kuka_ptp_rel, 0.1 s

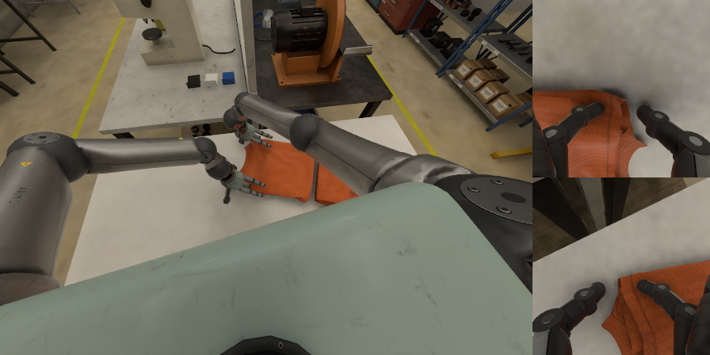R joints 58 1 -63 35 -60 -59 -140, 681 -110 22, 25 -29 -92, -52 -85 12, 35, tips 0 -27 145, 23 99 132, 0 26 147, -23 102 129. L joints 76 18 -115 97 -51 -18 46, 442 3 21, 7 -19 -98, 49 86 -14, 36, tips 0 27 144, 23 -101 130, 0 -26 147, -23 -102 129. Torso joints 853. Base. Camera 115 -17 739, 42 -13 -90, -29 -96 0

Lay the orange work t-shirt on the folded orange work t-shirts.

R: GRIP(35.3)
L: GRIP(36.3)
L: SET_middle({middle_x 0.0, middle_y 1.0, middle_z 0.1})
